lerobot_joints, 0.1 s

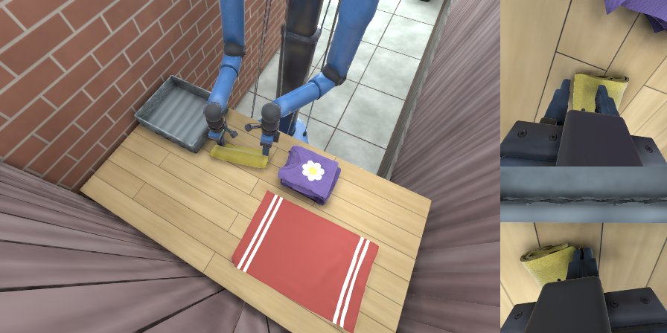R joints -16 2 89 0 -89 96, 439 -114 16, 3 0 -100, -98 -18 -3, 3. L joints -25 -10 106 -6 -89 128, 378 102 43, 15 4 -99, 96 22 15, 40. Torso joints 766. Base. Camera 846 314 977, -35 -23 -91, -50 87 -3
{"right_j1.pos": -15.9, "right_j2.pos": 1.7, "right_j3.pos": 89.5, "right_j4.pos": -0.3, "right_j5.pos": -89.4, "right_j6.pos": 95.5, "right_grip.pos": 3, "left_j1.pos": -24.9, "left_j2.pos": -10.2, "left_j3.pos": 106.3, "left_j4.pos": -5.7, "left_j5.pos": -89.4, "left_j6.pos": 127.7, "left_grip.pos": 43, "t1.pos": 766.2, "forward.pos": 0.0, "left.pos": 0.0, "turn_left.pos": 0.0}

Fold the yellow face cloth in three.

{"right_j1.pos": -15.9, "right_j2.pos": 1.8, "right_j3.pos": 89.1, "right_j4.pos": -0.3, "right_j5.pos": -89.1, "right_j6.pos": 95.5, "right_grip.pos": 6, "left_j1.pos": -24.8, "left_j2.pos": -10.0, "left_j3.pos": 105.9, "left_j4.pos": -5.7, "left_j5.pos": -89.3, "left_j6.pos": 128.2, "left_grip.pos": 39, "t1.pos": 766.0, "forward.pos": 0.0, "left.pos": 0.0, "turn_left.pos": 0.0}
